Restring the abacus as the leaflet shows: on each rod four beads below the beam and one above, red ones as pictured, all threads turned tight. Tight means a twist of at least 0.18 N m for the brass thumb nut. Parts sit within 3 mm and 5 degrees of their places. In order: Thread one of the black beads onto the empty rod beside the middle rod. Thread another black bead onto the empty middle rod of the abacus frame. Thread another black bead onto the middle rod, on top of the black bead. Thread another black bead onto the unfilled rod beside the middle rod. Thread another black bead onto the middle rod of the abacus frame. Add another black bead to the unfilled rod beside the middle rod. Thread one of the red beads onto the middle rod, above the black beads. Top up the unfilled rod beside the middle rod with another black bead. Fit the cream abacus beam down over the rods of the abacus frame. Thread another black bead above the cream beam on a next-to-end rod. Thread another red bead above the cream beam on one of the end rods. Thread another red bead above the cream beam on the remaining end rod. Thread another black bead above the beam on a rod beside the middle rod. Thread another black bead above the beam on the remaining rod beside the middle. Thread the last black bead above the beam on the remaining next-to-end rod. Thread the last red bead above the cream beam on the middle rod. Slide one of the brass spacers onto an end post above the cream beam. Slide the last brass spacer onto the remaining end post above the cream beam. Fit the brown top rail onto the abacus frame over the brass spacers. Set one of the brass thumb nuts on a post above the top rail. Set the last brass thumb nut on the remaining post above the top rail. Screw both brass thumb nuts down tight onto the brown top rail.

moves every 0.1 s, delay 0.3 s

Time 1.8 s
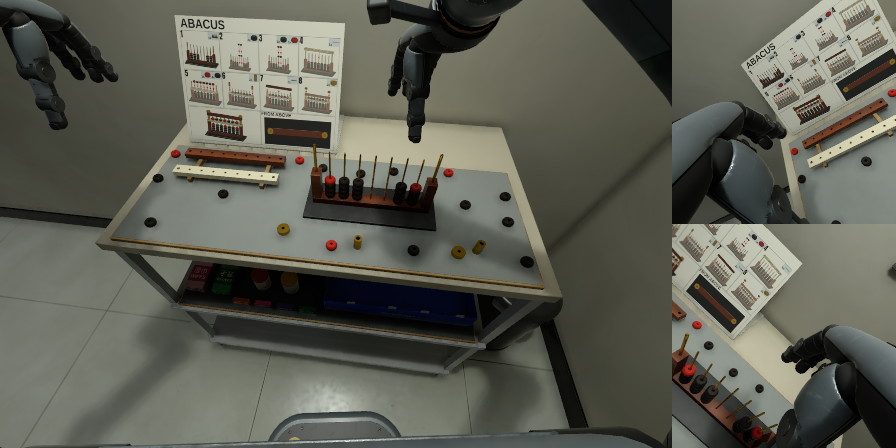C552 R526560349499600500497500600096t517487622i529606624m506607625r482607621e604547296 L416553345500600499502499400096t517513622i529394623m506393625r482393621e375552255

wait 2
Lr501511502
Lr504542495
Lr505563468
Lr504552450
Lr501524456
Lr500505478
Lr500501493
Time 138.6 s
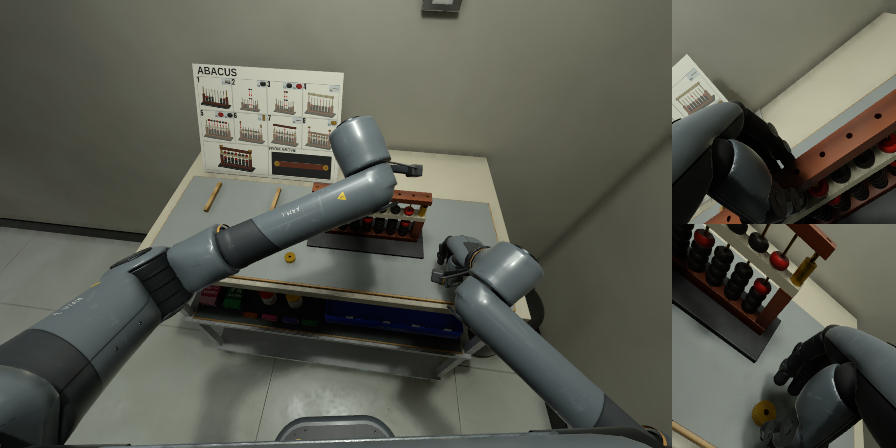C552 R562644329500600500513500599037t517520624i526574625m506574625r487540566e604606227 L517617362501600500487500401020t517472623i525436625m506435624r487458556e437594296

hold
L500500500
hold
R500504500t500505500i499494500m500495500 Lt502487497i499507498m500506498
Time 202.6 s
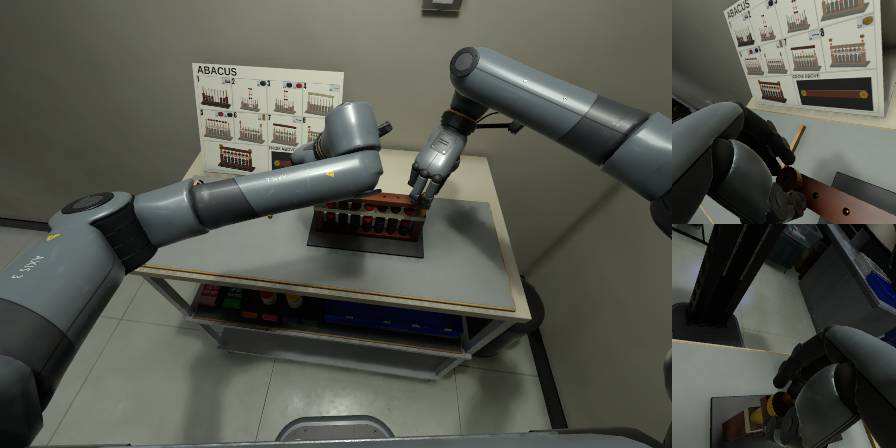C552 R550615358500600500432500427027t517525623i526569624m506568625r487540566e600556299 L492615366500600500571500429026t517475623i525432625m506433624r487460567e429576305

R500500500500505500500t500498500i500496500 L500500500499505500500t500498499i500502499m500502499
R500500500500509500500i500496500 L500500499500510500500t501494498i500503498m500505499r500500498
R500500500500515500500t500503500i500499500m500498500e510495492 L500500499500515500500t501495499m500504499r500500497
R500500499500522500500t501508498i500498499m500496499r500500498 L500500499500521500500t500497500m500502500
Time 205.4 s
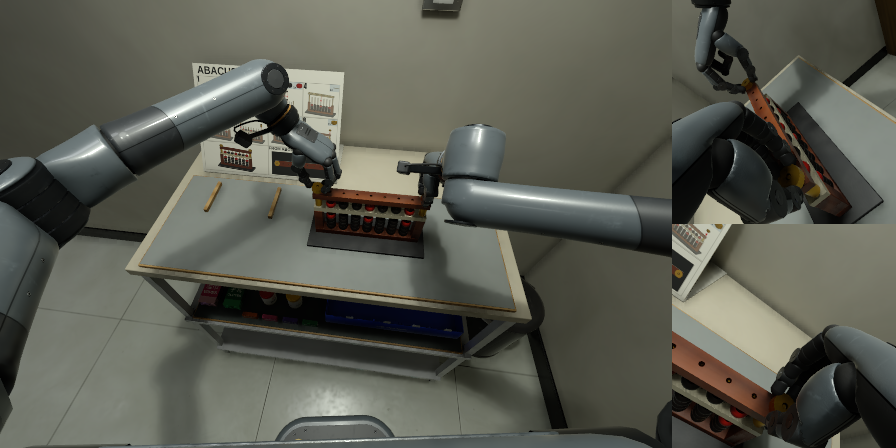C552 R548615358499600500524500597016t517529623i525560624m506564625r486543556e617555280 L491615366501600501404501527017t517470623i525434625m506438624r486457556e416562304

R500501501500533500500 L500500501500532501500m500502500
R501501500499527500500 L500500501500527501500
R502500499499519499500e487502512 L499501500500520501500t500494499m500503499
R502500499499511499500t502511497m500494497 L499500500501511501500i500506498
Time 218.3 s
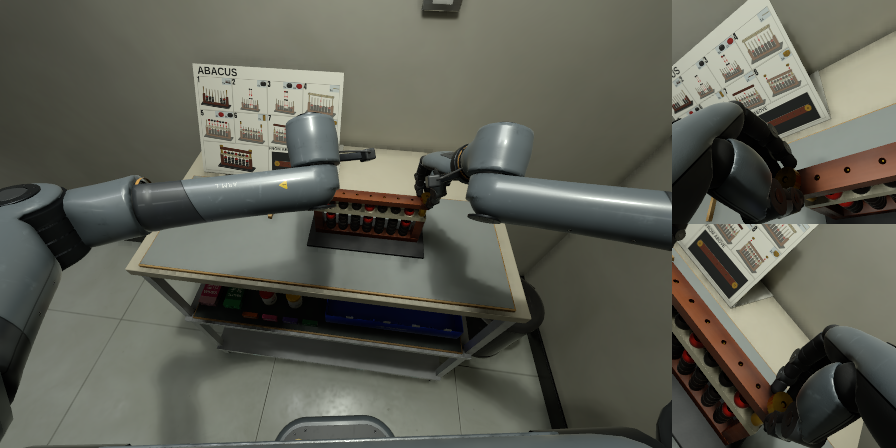C552 R549616358500600500481500598019t516528625i525562625m506564626r487540566e621549275 L492616366500600500519500402020t517472624i525436625m506436625r487460566e413569301

R501500500500515500500r500500497e496502508 L499499500500515500500t503468487r500500497e488493495
R501500500500515500500r500500497 L499499500500515500500i499518493r500500497
R501500500500515500500m500482492 L500499500500515500500
R501500501500515500500r500500497 L500499500500515500500m500512495r500500497
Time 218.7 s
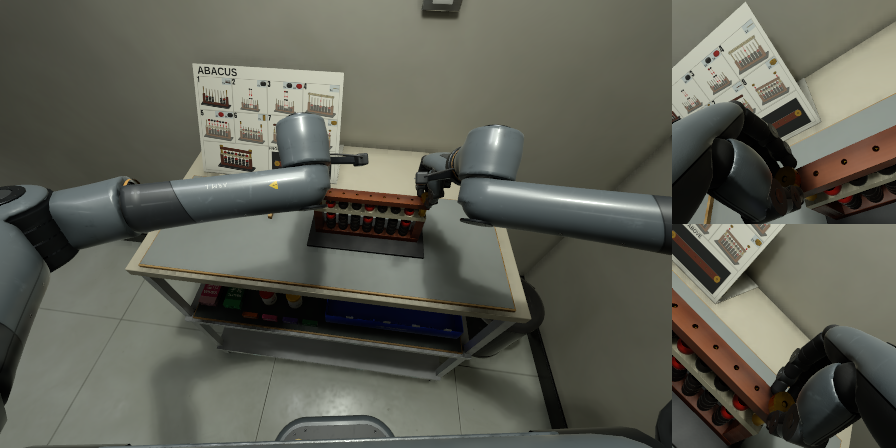C552 R549616358500600500496500600015t515530623i525560624m506564625r487540564e620551276 L492616365500600500504500400016t518470623i525437625m506437624r487460564e410568300

R501500500500516500500 L500499500500515500500
R502500500500516500500t511532487r500501497 L501499500500515500500t501470487r500499497
R502500500499515500500 L501499500500515500500
R502500500499515500500 L501499500500515500500
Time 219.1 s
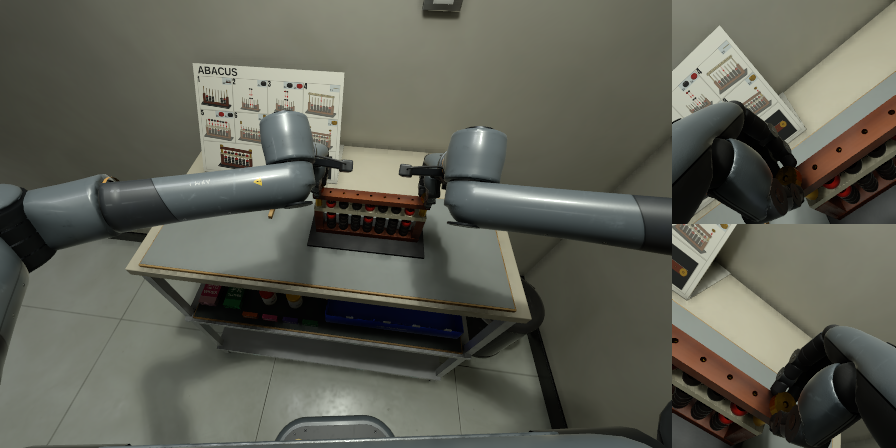C552 R549616358500600500518500598015t512530623i525559624m506564625r487540561e618553280 L492616365500600500482500402015t519469623i525436625m506439623r487460561e406566298

R502500500500514500500t513532487m500481491r500501498 L501499500500513500500t498470487r500499499
L501499500500508500500
R503500499t514533486i499488495r500501499 L502499499500504500500
R503500499499502500500 L503499499t496470488i498519493m500509496r500499499
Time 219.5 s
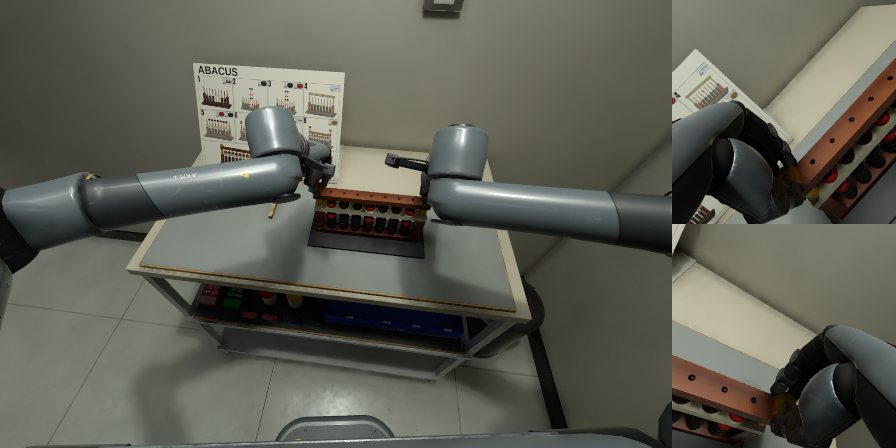C552 R549616358500600500539500592015t511530623i525558624m506564625r487541558e615556284 L491616365500600500461500408014t521469623i525436625m506440623r487459558e403564296

R502500499t515533486 L502499499
hold
Rt512525491i499491497m500485493 Lt497478492i499515495m500507497
R502500499500500500500t503509498i500497499m500495498 L502499499500500500500t498492498i500505499m500502499
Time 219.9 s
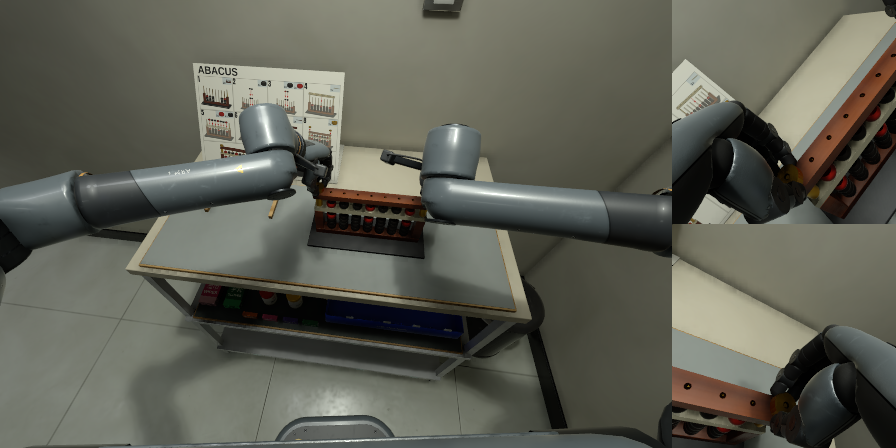C552 R549616358500600500545500589015t511530623i525558624m506565625r486542556e614557285 L491616365500600500454500411014t521469623i525436625m506440623r487458557e403564296

Rt499500500i500501500m500501500 Lt500501500i500499500m500499500
R502500499499499501500t499499500 L503499499500499500500t500501500i500499500
R503498499t500498500i500501500m500502500 L503497499500498500500t500502500i500499500m500498500
R503489499500499500500t500498500i500502500m500502500 L503489499i500498500m500497500e500492502
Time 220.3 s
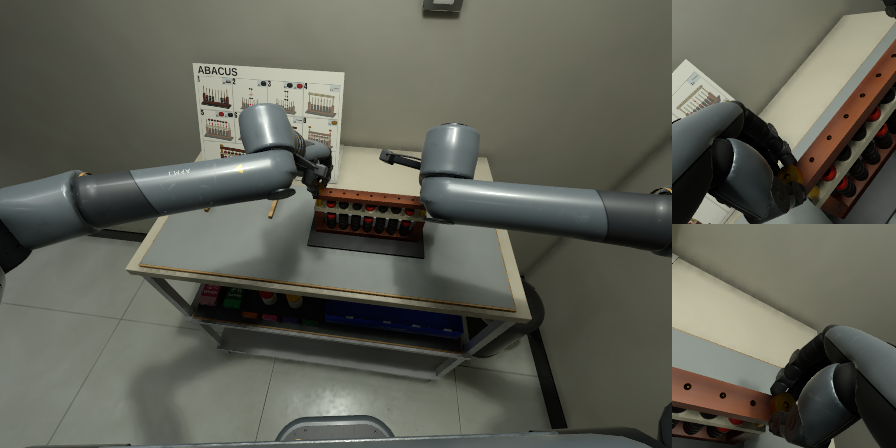C552 R549616358501600500545499589016t512530623i525559624m506565625r486542556e614557285 L491616365500600500455500411015t521469624i525436625m506440623r486457556e402564295

R503480499t501495500i501506500m500505500r500499502 L501478498t499505500i500495500m500494500r500501502
R505472497500497500500t504490499i501513499m500509499r500499505 L492470497t497511499i501490499m500488500r500501505
R508470495500494500500t504487500i502517500m500513499r500499505e510479487 L481468497t496515500i501487500m500484501r500502506
R514475492500488500500t504485500i502518500m500515499r500499506 L466470495500499500500t497517500i502484500m500482501r500502506
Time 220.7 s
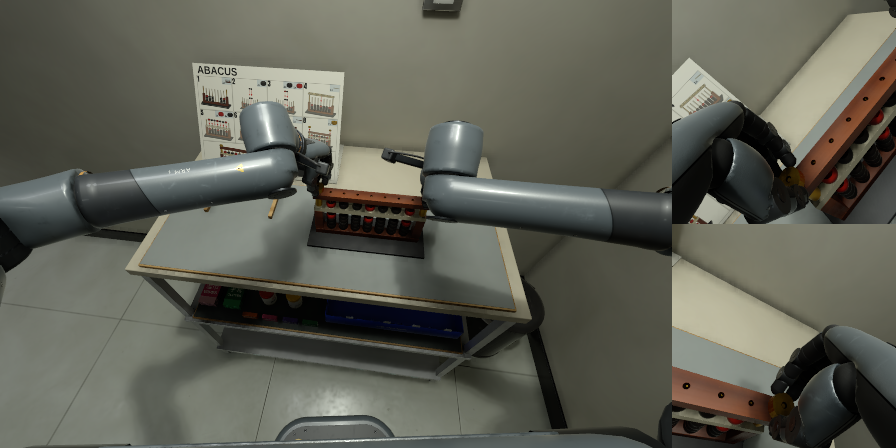C552 R549614358500600500544500590021t511527623i525562625m506567626r486542556e615556285 L492614365501600500457500410020t522472624i525434625m506437624r486457556e402563296

R520482490500484500500t502485501i502516501m500515500r500499505 L455476493t498515500i501486500m500484500r500501505
R525486488500483500500r500499504 L453479492r500500504
R528486487500482500500t501494500m500505500 L456479493500499501500m500495500
R528486487500482500500r500500501 L466485495
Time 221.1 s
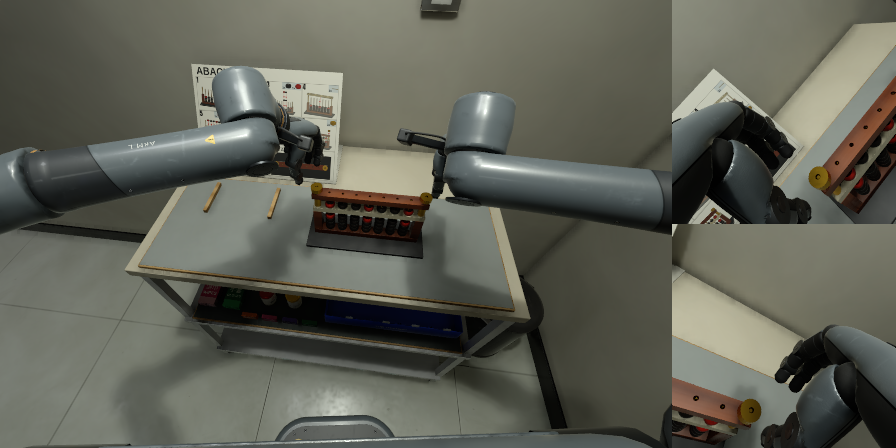C552 R553603357500600500535500594049t515514623i526579624m506581625r487541562e619548279 L483601364500600500457501410050t518486624i527419625m506420625r487460563e396555292

R528487488500483500500r500500501 L477490497499499500500i500499500
R527488489500484500500 L489495499
R525489490500485500500
R519491492500488501500
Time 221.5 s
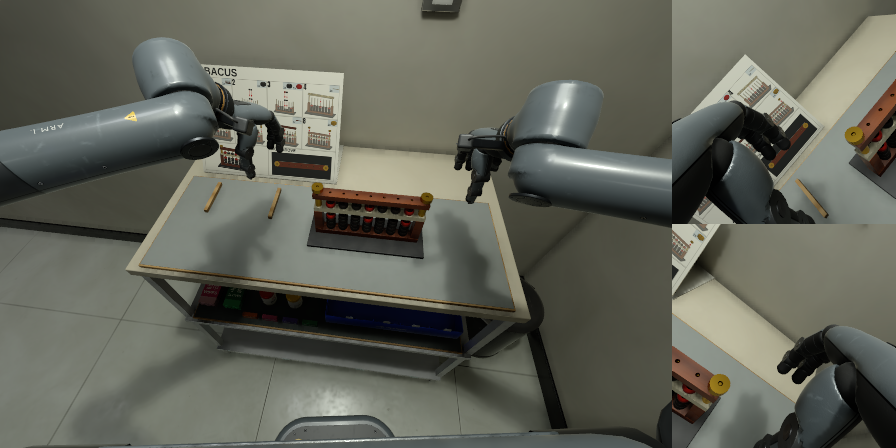C552 R564597352500600500509500600069t517504624i527589625m506590625r487540566e625536261 L465593362500600501458501409069t517496623i527411625m506410624r487460566e385548280

R512493495499492501500
R506497497499496500500
hold
hold
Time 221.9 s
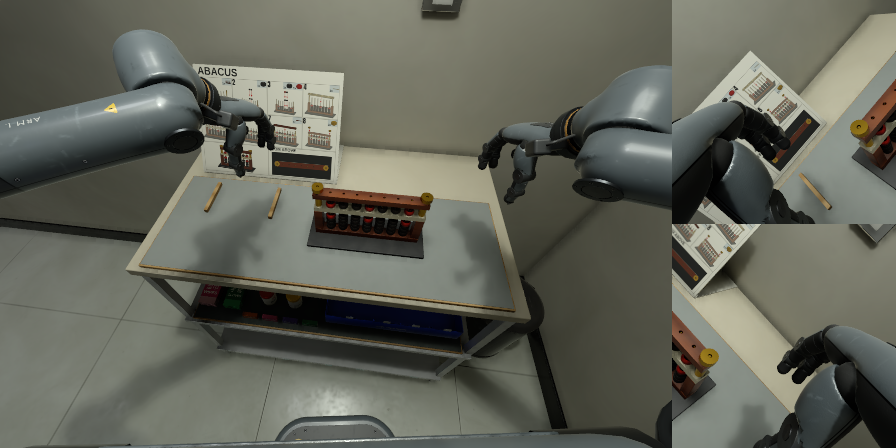C552 R574593347500600501486499599070t517504624i527589625m506590625r487540567e624526246 L462592361500600500459500409070t517496623i527410625m506410625r487460566e384547278

hold
hold
hold
R501500500
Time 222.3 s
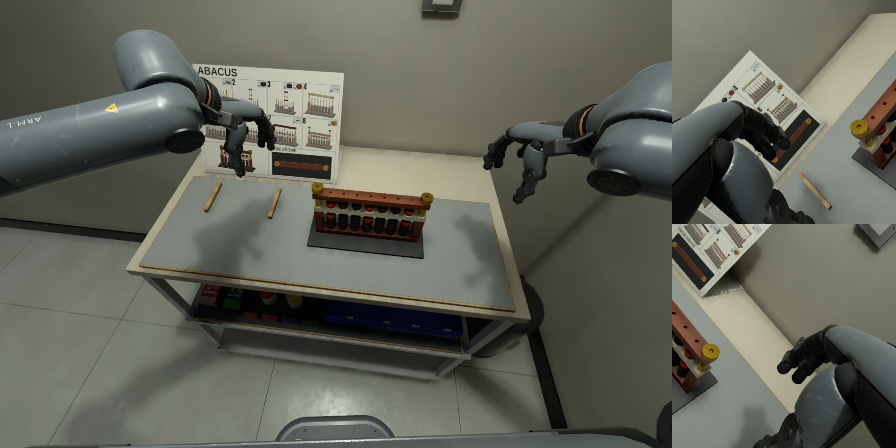C552 R576592346500600500483500598070t517504624i527589625m506590625r487540567e624524244 L462592361500600500459500409070t517496623i527410625m506410625r487460566e384547278

hold
hold
hold
hold
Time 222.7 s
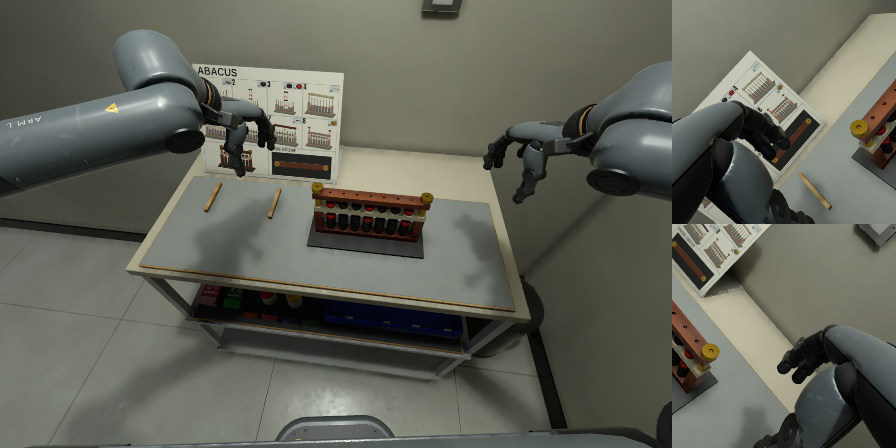C552 R576592346500600500483500598070t517504624i527589625m506590625r487540567e624524244 L462592361500600500459500409070t517496623i527410625m506410625r487460566e384547278

hold
hold
hold
hold
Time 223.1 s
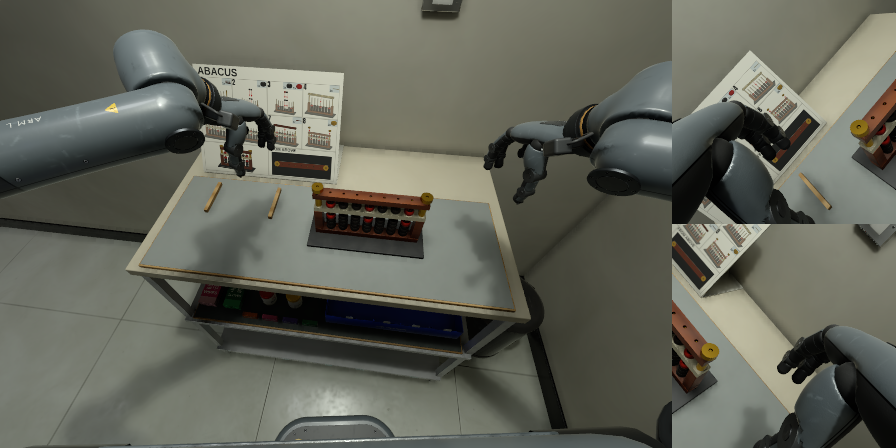C552 R576592346500600500483500599070t517504624i527589625m506590625r487540567e624524244 L462592361500600500459500409070t517496623i527410625m506410625r487460566e384547278

done
